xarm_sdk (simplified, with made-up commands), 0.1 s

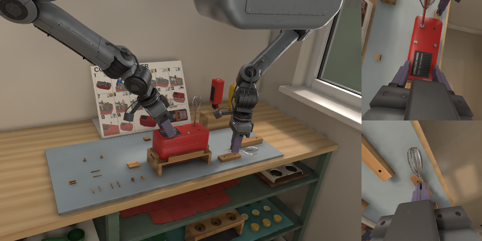R 189 -148 58, 1 4 -100, -96 28 0, 4. L 228 122 164, 2 -50 -87, -100 -5 0, 60. Base. Camera -599 491 642, 80 -41 -44, -42 -91 7
right.set_servo_cartesian([188.7, -147.8, 57.7, 179.8, 2.3, -106.5])
right.set_gripper_position(32)
left.set_servo_cartesian([227.7, 121.7, 164.1, -179.9, -29.8, -87.3])
left.set_gripper_position(541)
base.move(0.0, 0.0, 0.0)

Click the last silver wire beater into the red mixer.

right.set_servo_cartesian([187.3, -146.0, 76.7, 179.6, -3.7, -119.6])
right.set_gripper_position(4)
left.set_servo_cartesian([227.8, 120.2, 162.5, -179.9, -29.9, -87.4])
base.move(-0.1, 0.1, 0.0)
